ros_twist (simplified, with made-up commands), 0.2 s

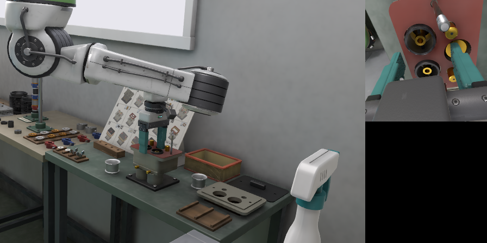R 731 33 922, 0 0 -100, 100 1 0, 70. Base. Camera -104 -782 1306, 75 62 -24, 65 -75 8

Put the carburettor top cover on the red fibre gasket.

twist: {linear: {x: 0.003, y: -0.005, z: 0.068}, angular: {x: 0.00, y: 0.00, z: 0.00}}
gripper: {position: 0.077}
cmd_vel: {linear: {x: 0.000, y: 0.000}, angular: {z: 0.00}}
